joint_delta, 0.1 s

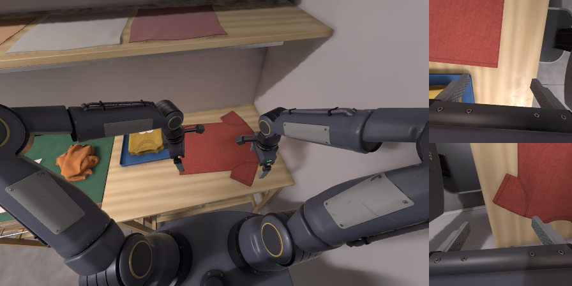R joints -2 5 3 128 -26 52 -65, 320 -221 995, 0 0 -100, 100 -4 0, 110. L joints 5 33 41 110 -43 64 -33, 391 70 995, 0 0 -100, -100 3 0, 110. Torso joints 543. Base. Head -9 54. Camera 44 -11 1547, 57 -9 -81, -15 -99 0

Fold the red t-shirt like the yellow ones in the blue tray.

R495501494501499497500500 L500501500501499499501500 T475 B500500500 E499499
